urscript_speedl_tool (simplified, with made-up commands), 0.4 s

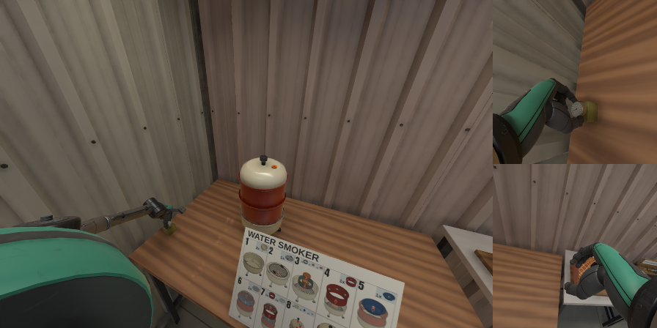R 630 289 126, -9 90 43, 66 -27 70, 40, tips 15 19 124, 23 74 126, 6 74 125, -10 40 66, -21 39 59. L -404 636 592, -18 98 -2, 14 0 -99, 16, tips 15 -26 124, 16 -69 125, 6 -44 67, -10 -40 59, -21 -40 54. Base. Head 32 26. Camera 692, -1 46 89, 100 2 0

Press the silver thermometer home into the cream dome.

right: speedl(in_tool([0.000, 0.000, 0.000, 0.00, 0.00, 0.00]), a=5)
right: rq_move(148)
right: set_thumb([0.000, 0.000, 0.000])
right: set_index([0.000, 0.000, 0.000])
right: set_middle([0.000, 0.000, 0.000])
right: set_ring([0.000, 0.000, 0.000])
right: set_little([0.000, 0.000, 0.000])
left: speedl(in_tool([-0.009, 0.002, -0.057, 0.00, 0.00, 0.00]), a=5)
left: rq_move(253)
left: set_thumb([0.000, 0.000, 0.000])
left: set_index([0.000, 0.000, 0.000])
left: set_middle([0.000, 0.000, -0.008])
left: set_ring([0.000, -0.002, -0.004])
left: set_little([-0.002, 0.000, -0.006])
set_base([0.000, 0.000, 0.000])
set_head([0.00, 0.00])
